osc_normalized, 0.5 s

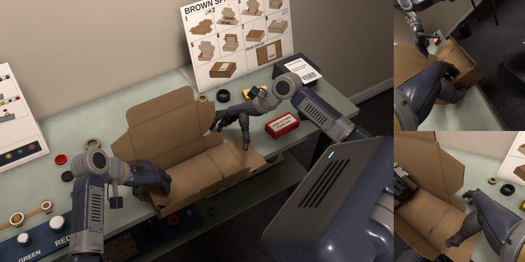R 556 -175 860, -31 53 -79, 95 24 -21, 96, tips 15 -17 120, 21 119 115, 4 128 110, -12 112 119, -28 109 99. L 512 102 828, -1 -6 -100, 13 99 -6, 38, tips 15 -30 123, 21 -84 125, 3 -82 126, -13 -79 122, -27 -80 109. Base. Camera -47 258 1758, 57 -31 -76, -50 -87 -2

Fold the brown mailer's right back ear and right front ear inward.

[-0.152, -0.004, -0.014, -0.013, 0.024, 0.011, -1.00, -0.001, 0.007, 0.007, -0.001, -0.058, 0.037, 0.000, -0.109, 0.078, 0.000, -0.045, 0.027, 0.004, -0.046, 0.043, 0.000, 0.000, 0.000, 0.000, 0.000, 0.000, 0.53, 0.000, 0.000, 0.000, 0.000, 0.000, 0.000, 0.000, 0.000, 0.000, 0.000, 0.000, 0.000, 0.000, 0.000, 0.000, 0.000, 0.000, 0.000]
